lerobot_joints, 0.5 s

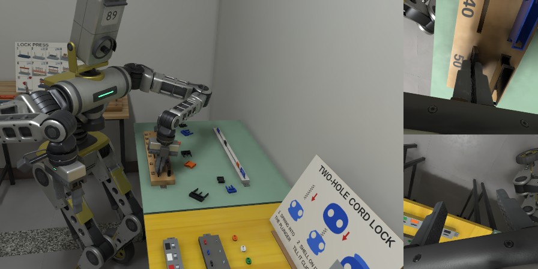R joints 138 77 -125 104 -78 100 -56, 381 -410 222, 0 0 -100, -98 17 0, 70. L joints 73 36 -88 123 -99 83 39, 305 67 44, -11 -14 -98, 72 67 -18, 3. Torso joints 331. Base. Camera 995 -866 790, -43 78 -45, 86 51 7
{"right_j1.pos": 137.9, "right_j2.pos": 77.0, "right_j3.pos": -124.8, "right_j4.pos": 103.5, "right_j5.pos": -77.9, "right_j6.pos": 99.6, "right_j7.pos": -55.6, "right_grip.pos": 64, "left_j1.pos": 73.3, "left_j2.pos": 36.2, "left_j3.pos": -88.4, "left_j4.pos": 122.9, "left_j5.pos": -98.9, "left_j6.pos": 82.9, "left_j7.pos": 39.1, "left_grip.pos": 3, "t1.pos": 331.1, "forward.pos": 0.0, "left.pos": 0.0, "turn_left.pos": 0.0}

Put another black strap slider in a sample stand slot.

{"right_j1.pos": 137.9, "right_j2.pos": 77.0, "right_j3.pos": -124.8, "right_j4.pos": 103.6, "right_j5.pos": -77.9, "right_j6.pos": 99.6, "right_j7.pos": -55.6, "right_grip.pos": 64, "left_j1.pos": 75.2, "left_j2.pos": 29.7, "left_j3.pos": -92.5, "left_j4.pos": 124.2, "left_j5.pos": -105.7, "left_j6.pos": 89.0, "left_j7.pos": 48.0, "left_grip.pos": 0, "t1.pos": 331.0, "forward.pos": 0.0, "left.pos": 0.1, "turn_left.pos": 0.0}
